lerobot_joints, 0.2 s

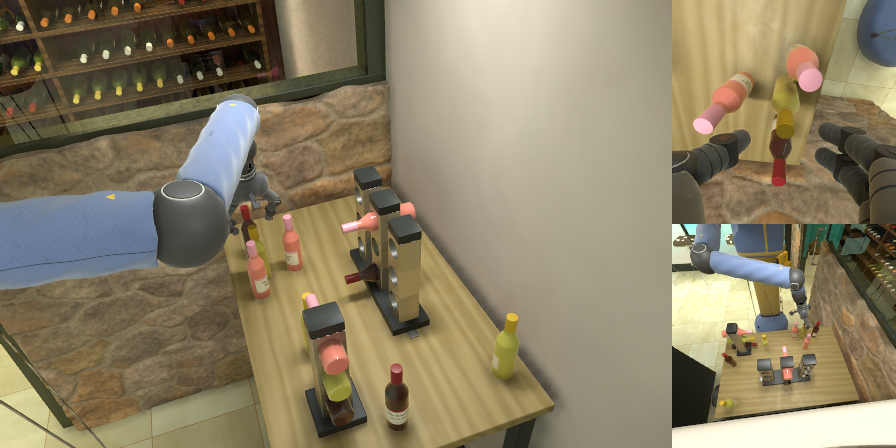R joints 79 3 -93 80 -69 -5 -20, 743 281 210, -3 29 -96, -100 -8 0, 73, tips 0 -49 177, 15 47 178, -15 47 178. Torso joints 920. Base. Camera 688 -831 1010, 20 77 -61, 95 -31 -8
{"j1.pos": 79.2, "j2.pos": 3.1, "j3.pos": -92.5, "j4.pos": 79.6, "j5.pos": -69.1, "j6.pos": -4.6, "j7.pos": -20.1, "grip.pos": 48, "thumb_x.pos": 0.0, "thumb_y.pos": -48.6, "thumb_z.pos": 176.7, "index_x.pos": 15.2, "index_y.pos": 46.7, "index_z.pos": 177.8, "middle_x.pos": -15.2, "middle_y.pos": 46.7, "middle_z.pos": 178.2, "t1.pos": 919.9, "forward.pos": 0.0, "left.pos": 0.0, "turn_left.pos": 0.0}

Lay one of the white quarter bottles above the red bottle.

{"j1.pos": 77.9, "j2.pos": 3.4, "j3.pos": -93.2, "j4.pos": 79.2, "j5.pos": -67.3, "j6.pos": -5.7, "j7.pos": -21.3, "grip.pos": 41, "thumb_x.pos": 0.0, "thumb_y.pos": -43.6, "thumb_z.pos": 176.7, "index_x.pos": 15.2, "index_y.pos": 41.7, "index_z.pos": 177.8, "middle_x.pos": -15.2, "middle_y.pos": 41.7, "middle_z.pos": 178.2, "t1.pos": 919.9, "forward.pos": 0.0, "left.pos": 0.0, "turn_left.pos": 0.0}
